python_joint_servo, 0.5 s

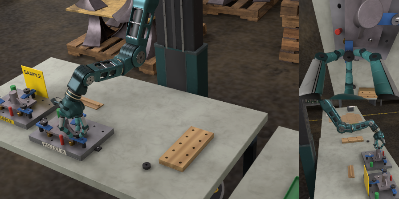R joints 6 19 84 -15 -66 -157, 549 -80 88, 0 0 -100, -88 47 0, 29, tips 0 -23 153, 19 11 153, -20 11 152. Torso joints 820. Base. Camera 1514 1020 1080, -68 -51 -52, -56 82 -8
arm.servo_j([0.113, 0.338, 1.459, -0.264, -1.146, -2.736])
arm.gripper.move(0.029)
arm.move_thumb(0.000, -0.023, 0.153)
arm.move_index(0.019, 0.011, 0.153)
arm.move_middle(-0.020, 0.011, 0.152)
torso.move(0.820)
base.move(0.000, 0.000, 0.000)

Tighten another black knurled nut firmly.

arm.servo_j([0.021, 0.522, 1.152, -0.690, -1.598, -1.702])
arm.gripper.move(0.011)
arm.move_thumb(0.000, -0.008, 0.146)
arm.move_index(0.002, 0.001, 0.144)
arm.move_middle(-0.004, 0.002, 0.144)
